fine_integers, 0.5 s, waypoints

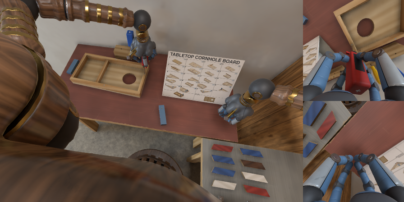R 524 -240 118, 0 0 -100, 96 29 0, 12, tips 0 -15 179, 15 0 178, 0 16 179, -16 0 179. L 638 318 195, 11 7 -99, -52 86 0, 35, tips 0 26 175, 21 -9 172, -9 -28 175, -31 9 176. Base. Camera 92 25 875, 41 18 -89, 41 -91 0
52400,-23995,11797,-18657,-25242,-31,1171,0,-1531,17865,1538,-31,17844,26,1600,17866,-1558,1,17902,63753,31824,19530,-8108,29016,486,3485,0,2596,17483,2146,-887,17243,-938,-2850,17515,-3057,874,17585,0,0,0

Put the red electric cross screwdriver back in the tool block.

52513,-23925,11746,-18660,-25246,-11,1173,0,-1541,17867,1518,-31,17850,-8,1566,17868,-1525,-1,17895,63778,32009,21234,-7896,29069,442,2005,0,675,16434,-312,34,15801,16,107,15730,135,-49,15719,3,-14,-4
